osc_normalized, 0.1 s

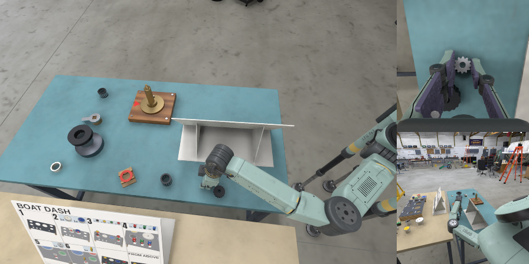R 871 -24 24, 16 -4 -99, -25 -97 0, 23. Base. Camera 914 250 858, -4 -53 -85, -99 12 -3

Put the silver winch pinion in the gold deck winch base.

[-0.054, 0.033, 0.078, 0.000, 0.001, 0.021, 0.71, 0.000, 0.000, 0.000]
